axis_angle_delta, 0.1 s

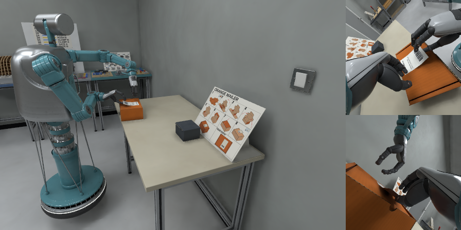R 444 -3 903, 74 -36 -57, 54 -19 82, 19, tips 15 28 124, 21 62 125, 4 62 126. L 528 62 924, -1 14 -99, -13 98 14, 24, tips 15 -27 125, 21 -66 125, 4 -67 125. Base. Camera 342 -1381 1366, 31 87 -40, 94 -33 1

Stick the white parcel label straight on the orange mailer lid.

right position: 0.0 0.0 0.0; gripper: 1.9; thumb: -0.1 0.0 0.0; index: 0.0 0.0 0.0; middle: 0.0 0.0 0.0
left position: 0.0 0.0 0.0; gripper: 2.4; thumb: 0.0 0.0 0.0; index: 0.0 0.0 0.0; middle: 0.0 0.0 0.0
base: 0.0 0.0 0.0
